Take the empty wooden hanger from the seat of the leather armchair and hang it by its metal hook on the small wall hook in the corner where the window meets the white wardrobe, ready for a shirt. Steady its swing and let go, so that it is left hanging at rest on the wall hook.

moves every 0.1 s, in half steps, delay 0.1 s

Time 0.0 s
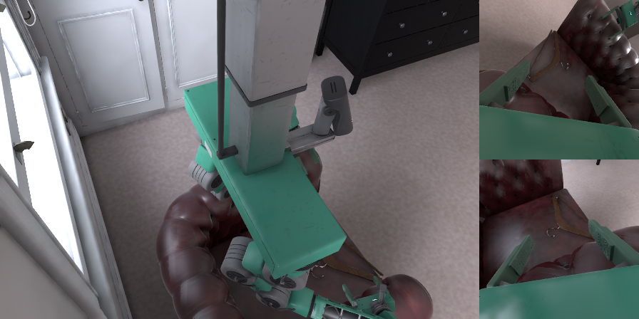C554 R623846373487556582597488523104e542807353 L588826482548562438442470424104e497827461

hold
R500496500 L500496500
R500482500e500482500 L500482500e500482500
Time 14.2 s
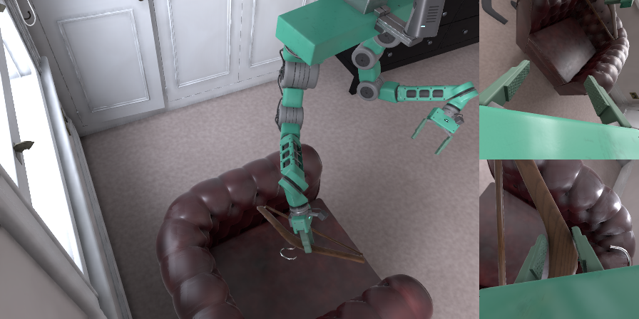C554 R573817389531574441470449420045e564792518 L699804497448562442415470544104e662805583

R431424458483494511500
R439430462486494508500
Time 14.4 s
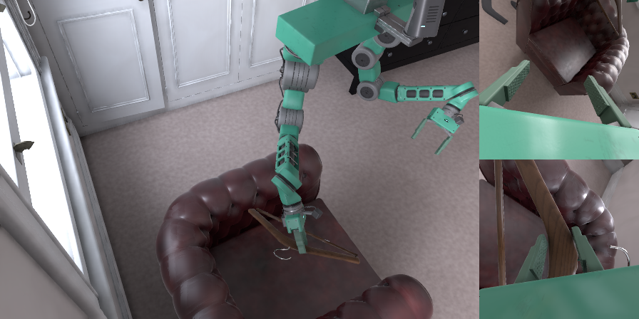C554 R566809384529572437474442423045e563791514 L699804497448562442415470544104e662805583

R450444469489496506500
R469466481492498503500
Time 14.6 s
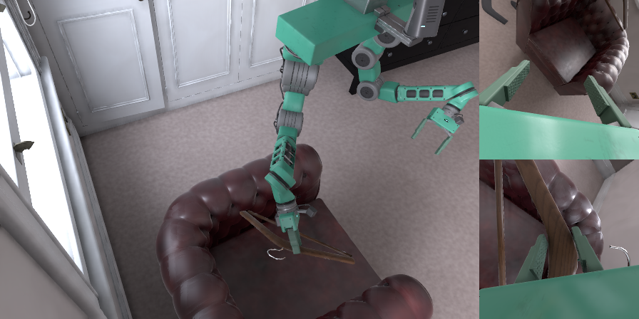C554 R560803381529570434476439424045e562790510 L699804497448562442415470544104e662805583

hold
hold
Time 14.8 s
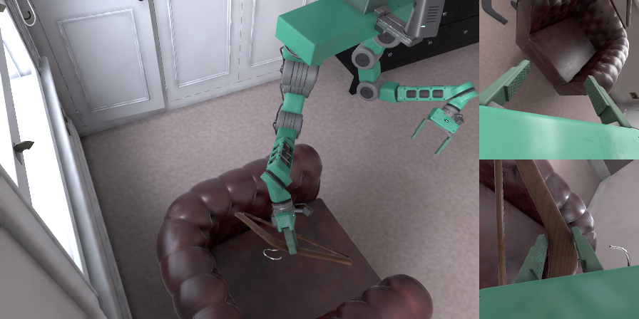C554 R559802380529569433477438425045e561790509 L699804497448562442415470544104e662805583

hold
hold
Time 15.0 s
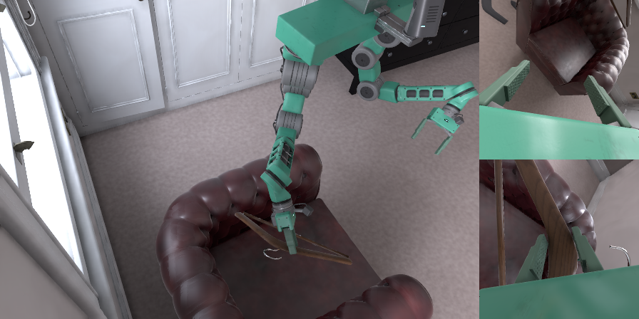C554 R559802380529569433477438425045e561790509 L699804497448562442415470544104e662805583

B499498498
B495495491
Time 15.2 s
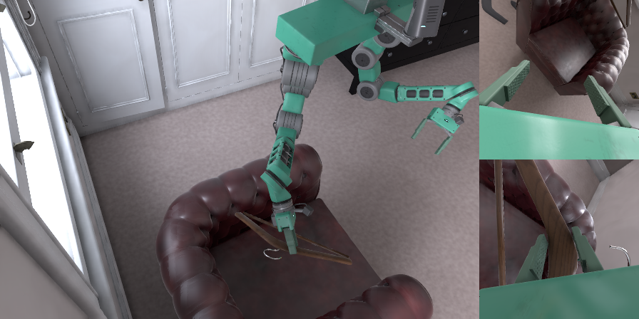C554 R559802380529569433477438425045e561790509 L699804497448563442415470544104e662805583

B489490481
B482484471
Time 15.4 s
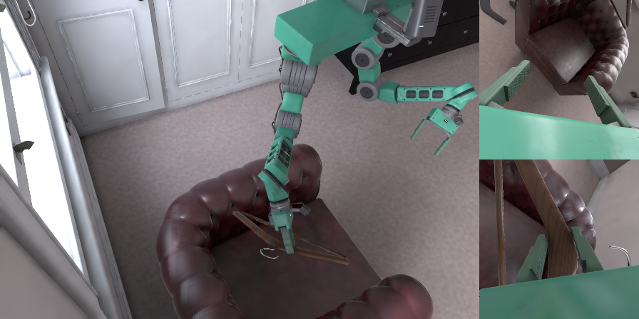C554 R552802382527569433475438426045e557790511 L695804495446563444417470546104e660805582

B476479462
B472475454
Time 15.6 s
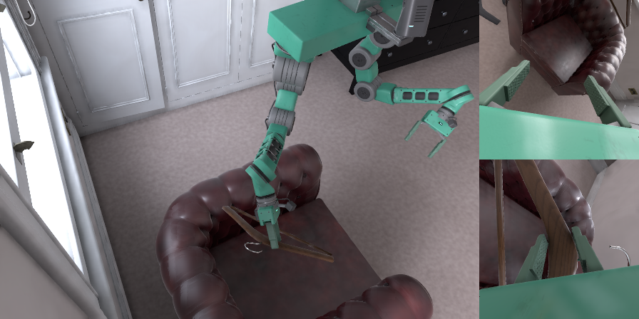C554 R535802387523569431471438428045e548790516 L685804492443562447420470551104e655805581

B467471446
B462468439
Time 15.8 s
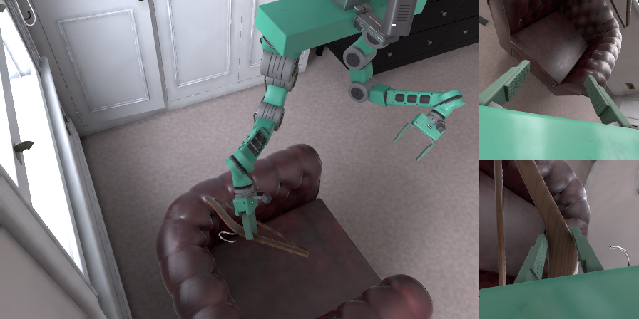C554 R513802396518569429465438430045e537790523 L671804488439563452424470558104e648805579

B459466433
B456463428
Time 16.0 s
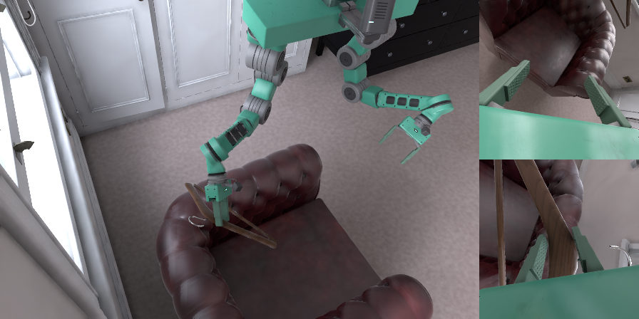C554 R486802410510569428458437434045e523790534 L652804486434562458430470565104e640805578

B453461424
B451460422
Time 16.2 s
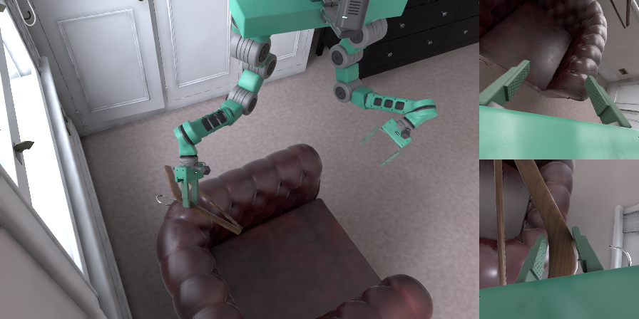C554 R458802429502569427451438440045e509790548 L632804485430562466438470573104e630805578

B450459420
B450459420
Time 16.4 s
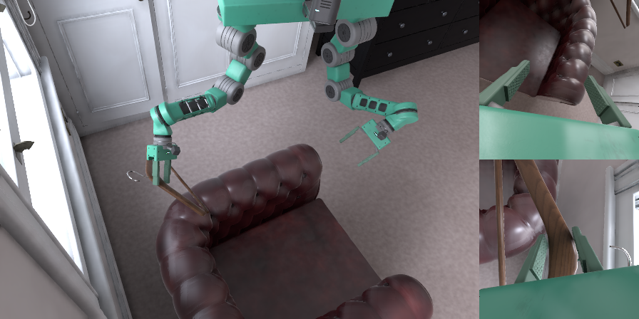C554 R430802452493569428444438446045e495790564 L610804487426562475448470580104e619805580

B451460421
B453461424
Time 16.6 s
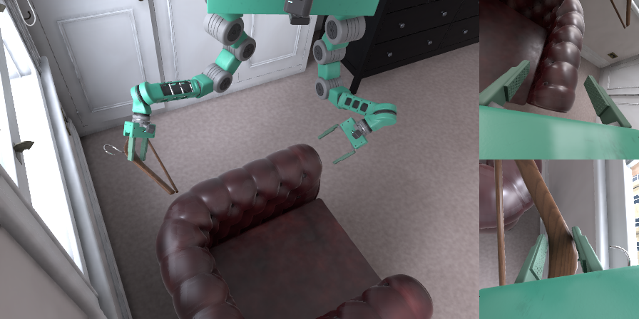C554 R406802479484569429437437453045e484790582 L588804491424562484458470585104e609805582

B456463429
B459466433
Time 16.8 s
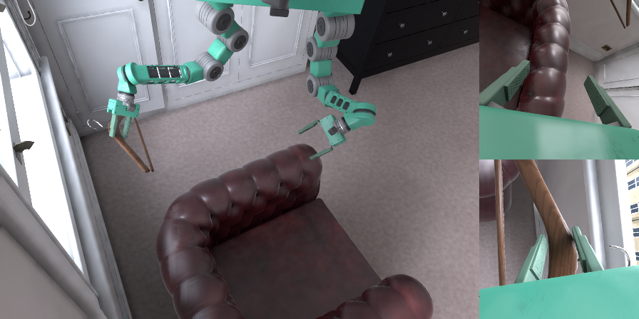C554 R386802506477569431433438461045e476790599 L569804497422562493468470590104e600805585

B463469440
B467472446
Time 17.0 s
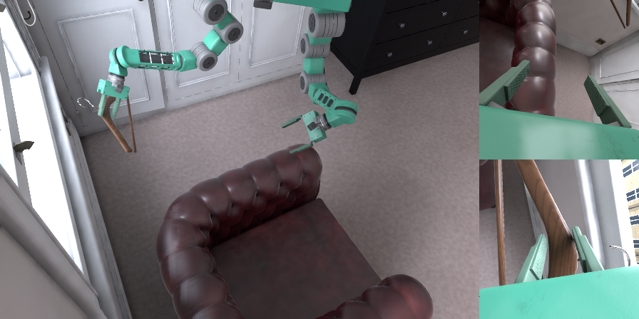C554 R373802530470569434429438467045e470790614 L553804505422563500476470592104e593805589

B473476455
B478481464
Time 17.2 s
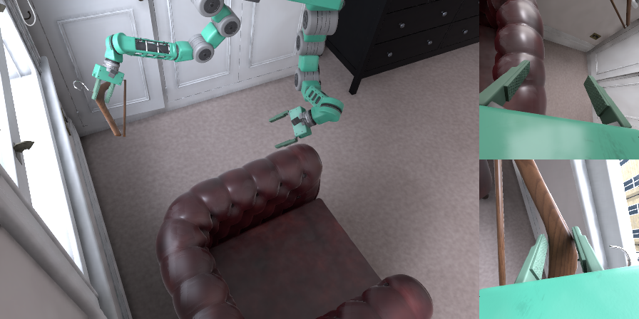C554 R364802550465569436427438472045e467790626 L542804511422562506483470594104e588805592

B483485472
B490490482
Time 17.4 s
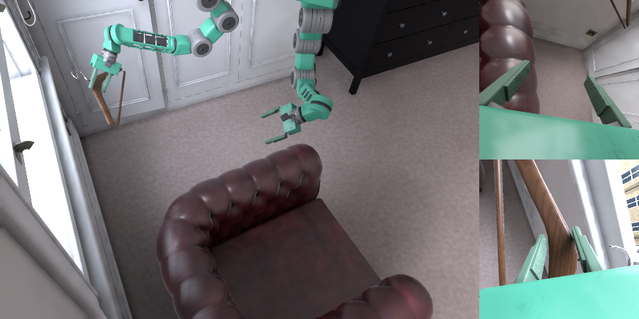C554 R359802562462569438426438476045e466790634 L535804515423563509487470594104e585805595

B496496492
hold
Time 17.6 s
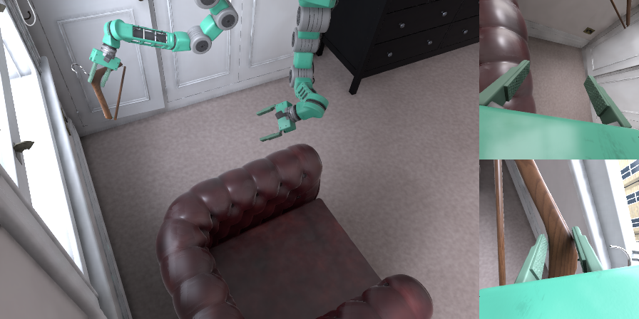C554 R357802566462569438425438477045e465790637 L533804517423562511488470595104e583805595

hold
hold
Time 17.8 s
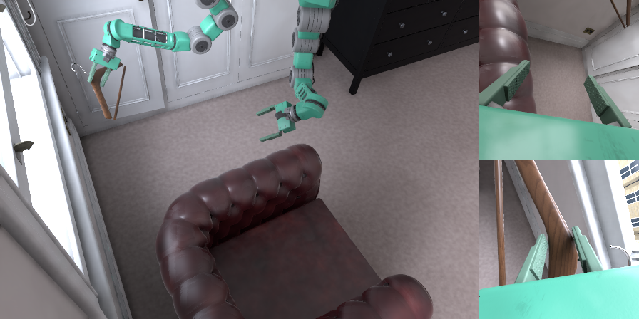C554 R358802565462569438425438477045e465790636 L534804516423563510488470595104e584805595

hold
hold
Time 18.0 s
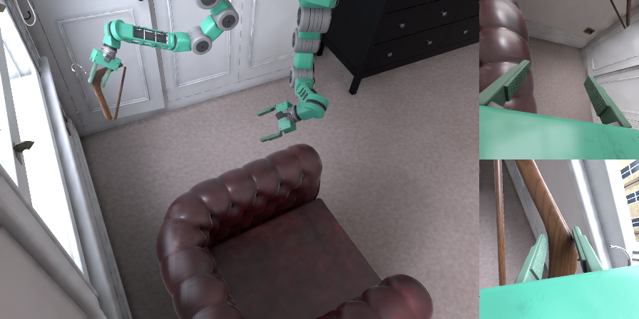C554 R358802565462569438425438477045e465790636 L534804516423562510488470595104e584805595

hold
hold
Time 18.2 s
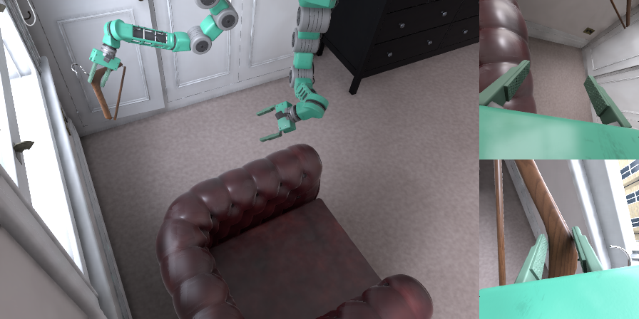C554 R358802565462569438425438477045e465790636 L534804516423562510488470595104e584805595

hold
R481494521498498507500
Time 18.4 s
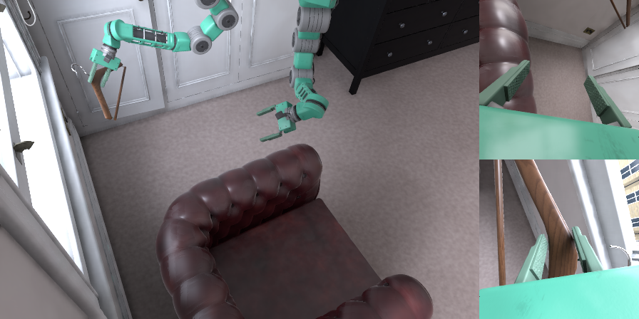C554 R358802565462569438425438477045e465790636 L534804516423562510488470595104e584805595

R459486542497494515500
R443482560495492522500
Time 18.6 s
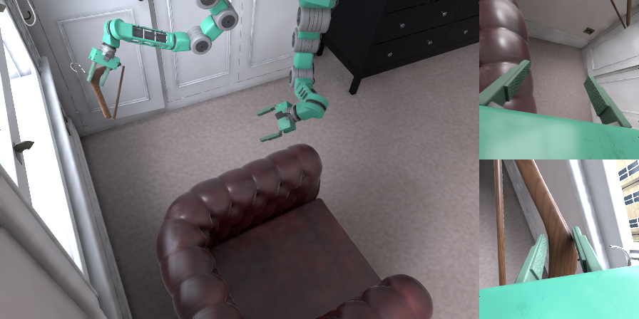C554 R354801569459566437429434476045e465790637 L534804516423562510488470595104e584805595

R435478569493492526500
R432478575494494528500
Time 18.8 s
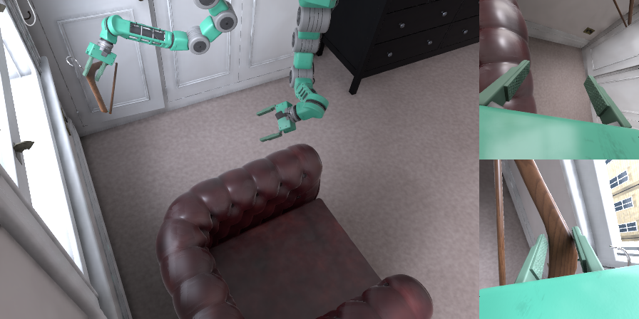C554 R347799576456561434436427476045e463791637 L534804516423562510488470595104e584805595

R432476575494494528500
R432478572493492526500
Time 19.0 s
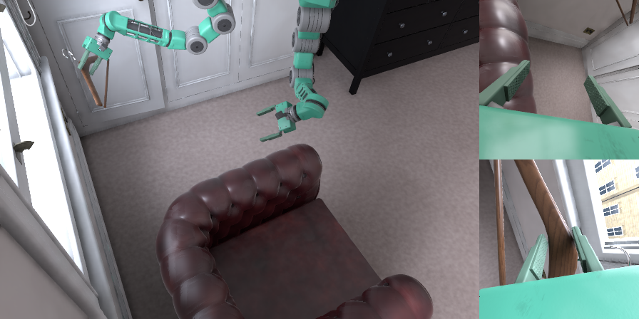C554 R340796584452554431444420476045e460792638 L534804516423562510488470595104e584805595

R433478573494492528500
R433476573494492528500
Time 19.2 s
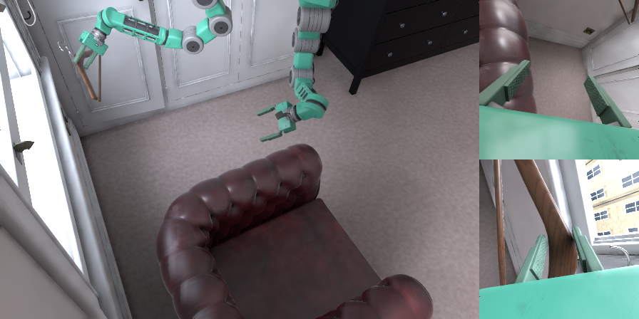C554 R333794591449548428453415476045e456792639 L534804516423562510488470595104e584805595

R433478573494492528500
R433476573494492528500
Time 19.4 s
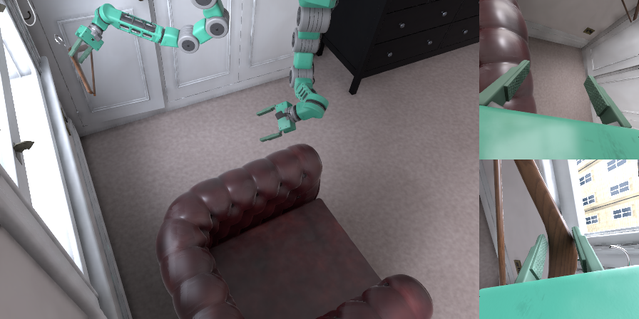C554 R327792599447541426463410477045e451791641 L534804516423562510488470595104e584805595

R433476573494492528500
R435476572493492526500
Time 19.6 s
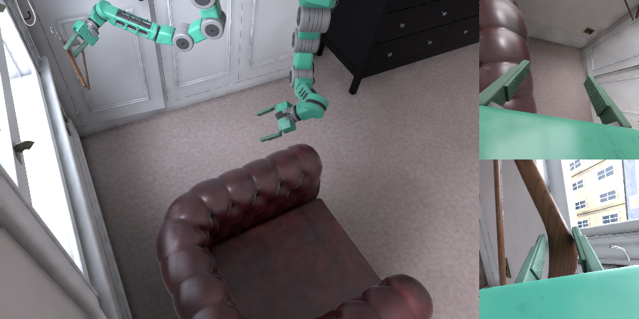C554 R318789609446532422475406479045e445790643 L534804516423562510488470595104e584805595

R437478572493492526500
R444480565494494525500
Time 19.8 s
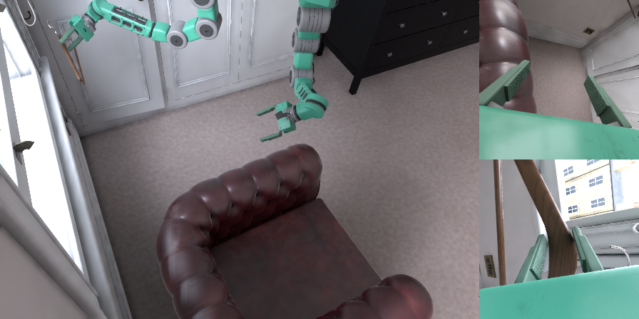C554 R313787614446526420482404480045e438789646 L534804516423562510488470595104e584805595

R454484554495496519500
R469488535497498512500
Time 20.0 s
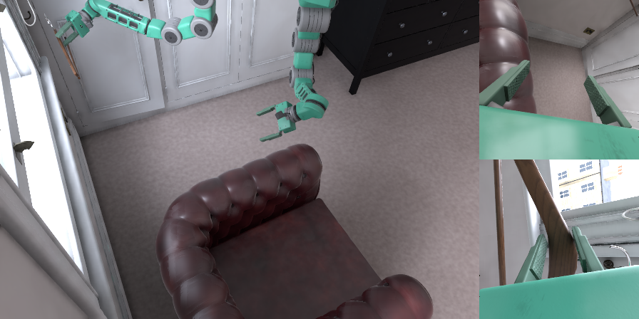C554 R308785620445521419490402482045e433787649 L534804516423562510488470595104e584805595

R482494519498498507500
R493498508500500503500
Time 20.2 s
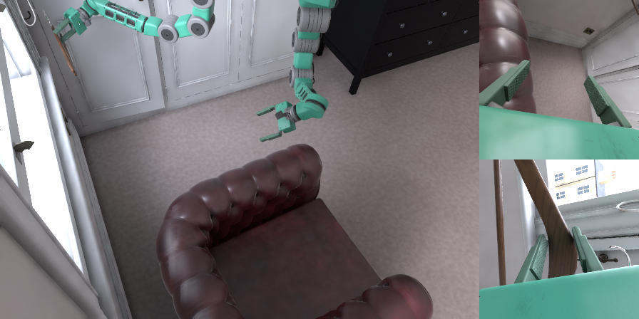C554 R306784622446518418493402483045e431785651 L534804516423562510488470595104e584805595

hold
hold
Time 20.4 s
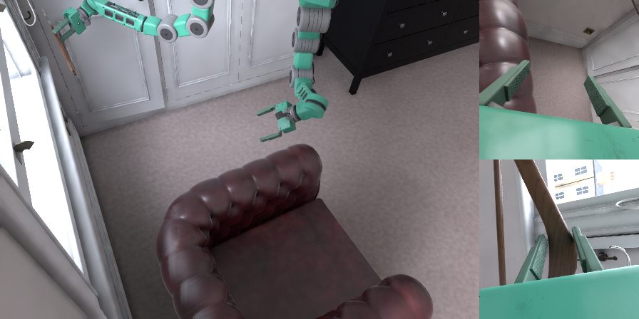C554 R306784623445518418493402483045e431786651 L534804516423562510488470595104e584805595

hold
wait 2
R474488493501500502500
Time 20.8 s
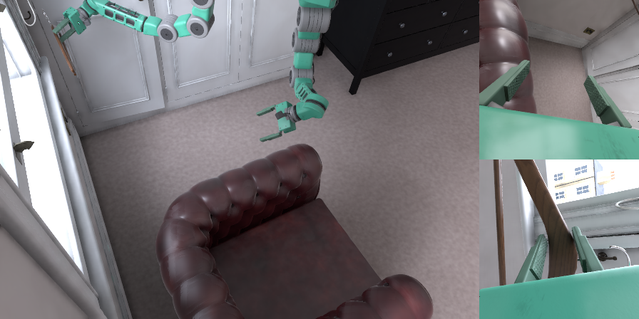C554 R306784623445518418493402483045e431786651 L534804516423562510488470595104e584805595

R449480484502502503500
R437480481
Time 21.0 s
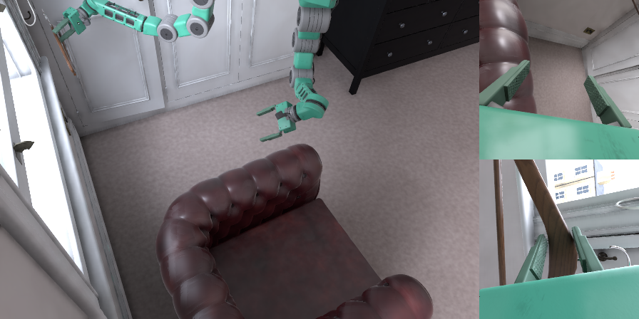C554 R303783622445518418494402482045e427783651 L534804516423563510488470595104e584805595

R441492483504502502500
R452502487504502502500
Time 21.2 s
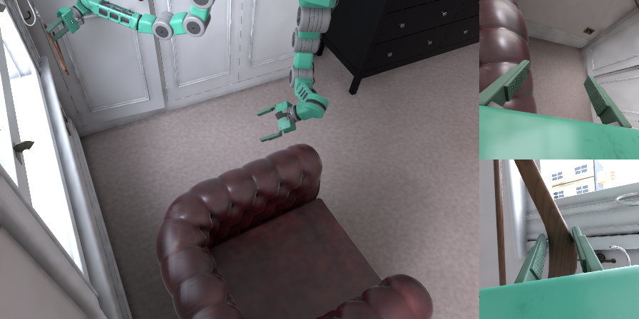C554 R296781620445518419494402482045e422780651 L533804516423562510488470595104e584805595

R460506491504502505500
R469514494504500505500
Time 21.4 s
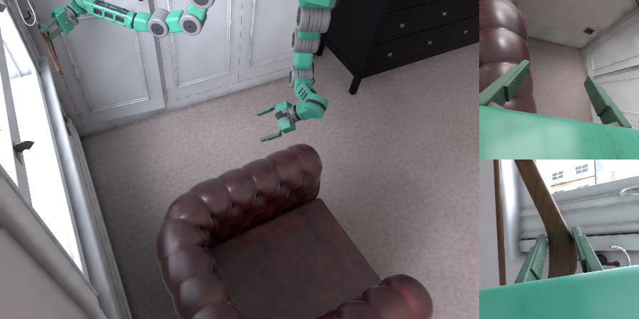C554 R291782618444519419495402480045e418777651 L534804516423562510488470595104e584805595

R476522496505500503500
R482532499505500503500
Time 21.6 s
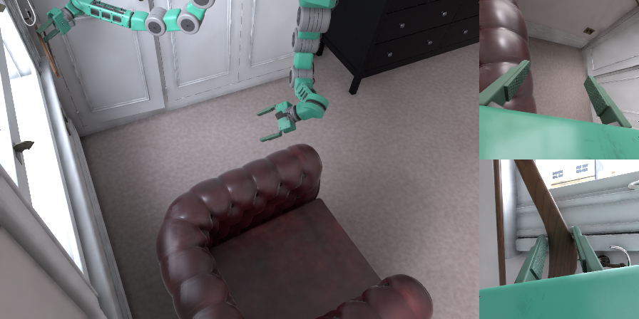C554 R288783618444519419497402479045e416776651 L534804516423562510488470595104e584805595

R488536502
R493532501502502503500
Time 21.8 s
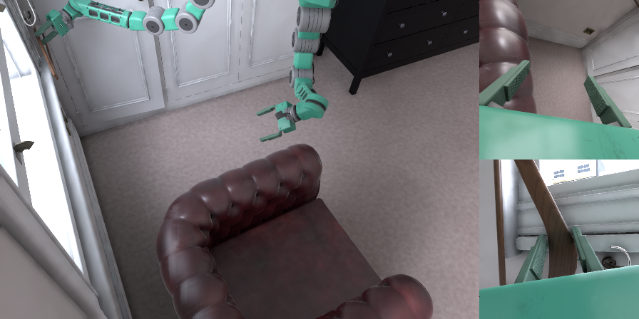C554 R287787618444520420498403477045e415776651 L534804516423562510488470595104e584805595

R496524501504502505500
R497520500501500504500
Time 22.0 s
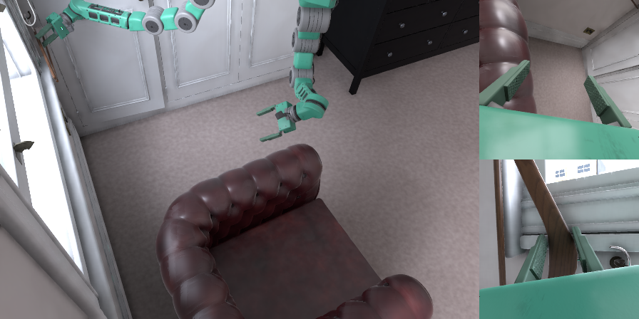C554 R286790618443520420499403476045e415776651 L534804516423562510488470595104e584805595

R497514500500500503500
hold
